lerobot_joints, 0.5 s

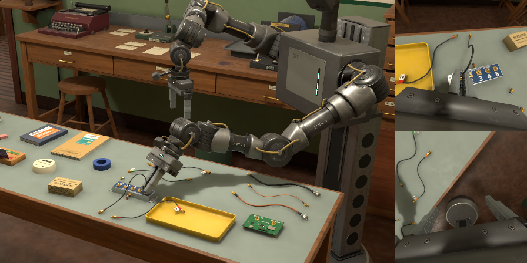R joints 116 11 -110 81 -80 27 158, 577 -123 152, 0 0 -100, 0 -100 0, 110. L joints 55 -6 -23 57 25 -72 9, 818 162 38, 67 14 -73, 21 -98 1, 7. Torso joints 612. Camera 1331 1505 849, -42 -82 -40, -89 45 2
{"right_j1.pos": 115.9, "right_j2.pos": 11.0, "right_j3.pos": -110.1, "right_j4.pos": 80.9, "right_j5.pos": -79.7, "right_j6.pos": 27.4, "right_j7.pos": 157.9, "right_grip.pos": 100, "left_j1.pos": 55.2, "left_j2.pos": -5.5, "left_j3.pos": -22.5, "left_j4.pos": 57.0, "left_j5.pos": 25.0, "left_j6.pos": -72.2, "left_j7.pos": 8.5, "left_grip.pos": 7, "t1.pos": 611.5}

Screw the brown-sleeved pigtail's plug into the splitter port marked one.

{"right_j1.pos": 116.0, "right_j2.pos": 11.0, "right_j3.pos": -110.0, "right_j4.pos": 81.1, "right_j5.pos": -79.7, "right_j6.pos": 27.4, "right_j7.pos": 158.0, "right_grip.pos": 100, "left_j1.pos": 51.7, "left_j2.pos": -6.3, "left_j3.pos": -8.4, "left_j4.pos": 63.0, "left_j5.pos": 9.5, "left_j6.pos": -71.7, "left_j7.pos": -1.6, "left_grip.pos": 0, "t1.pos": 611.6}
